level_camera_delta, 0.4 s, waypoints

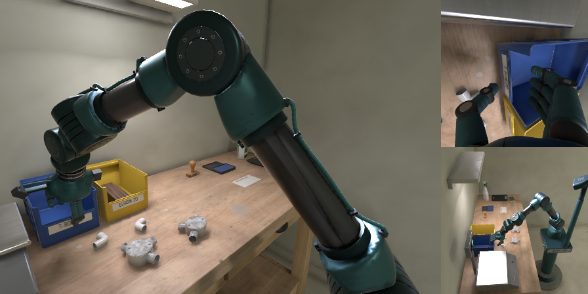R -404 340 556, -36 87 34, -62 -50 60, 57, tips 0 -39 144, 35 36 147, 12 36 147, -12 36 147, -35 36 147. Camera 434, 1 27 96, 100 -2 0

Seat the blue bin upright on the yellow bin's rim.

R495533503500500500471t500515500i500484500m500484500r500484499l500484500
